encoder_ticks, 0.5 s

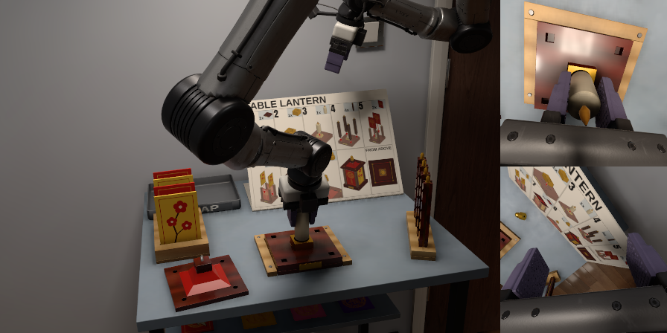R joints 11 44 -33 138 -151 102 32, 364 -240 369, 34 -3 -94, 32 -94 14, 94. L joints 26 35 -97 104 7 -56 -126, 253 98 94, 25 -21 -95, -65 -76 0, 31. Torso joints 621. Base. Camera -301 895 593, 61 -70 -36, -77 -64 -6
2169,2549,1675,3617,328,3208,2408,94,2346,2446,946,3227,2132,1413,618,31,621,0,0,2048

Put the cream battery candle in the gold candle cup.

2169,2549,1676,3617,329,3208,2408,94,2333,2432,945,3177,2113,1451,625,0,621,0,0,2048
